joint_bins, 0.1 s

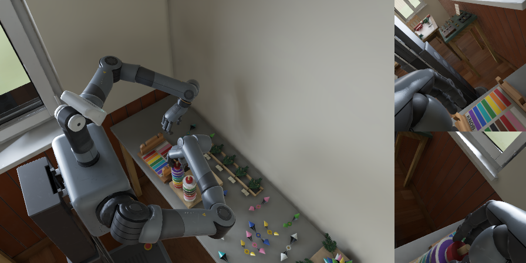R joints 59 29 -72 104 93 -65 -53, 380 107 200, 0 0 -100, -64 77 0, 24, tips 15 27 123, 25 67 124, 6 69 125, -14 63 121. L joints 61 71 -72 100 114 -99 -129, 451 295 239, 0 0 -100, 99 17 0, 44, tips 16 -17 123, 26 -77 124, 6 -77 125, -15 -77 121. Torso joints 795. Camera 68 -662 1479, 29 55 -78, 88 -48 -1

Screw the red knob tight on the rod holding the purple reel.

121 135 124 141 100 144 171 26 128 128 128 128 128 128 128 128 128 128 128 128 128 128 128 127 128 128 128 116 128 128 128 128 128 128 128 128 128 128 128 128 128
